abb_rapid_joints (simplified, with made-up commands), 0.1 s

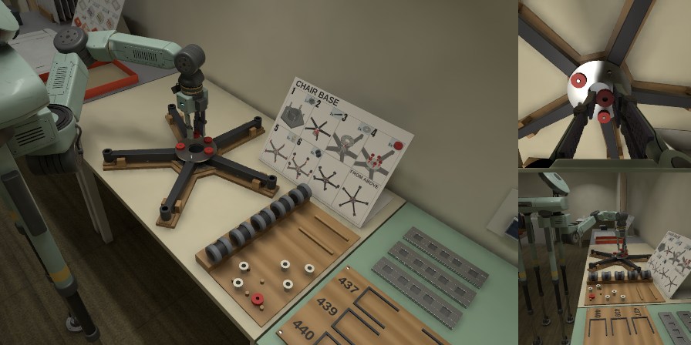R joints -57 110 77 118 66 91 -159, 626 -44 111, 0 0 -100, 99 10 0, 27. Torso joints 531. Base. Camera 40 -884 828, 55 51 -66, 72 -70 6
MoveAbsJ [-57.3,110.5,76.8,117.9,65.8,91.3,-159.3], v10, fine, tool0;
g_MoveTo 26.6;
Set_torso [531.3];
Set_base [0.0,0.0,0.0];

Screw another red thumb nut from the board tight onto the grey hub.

MoveAbsJ [-59.9,111.0,77.6,117.0,65.7,90.7,-163.6], v200, fine, tool0;
g_MoveTo 24.2;
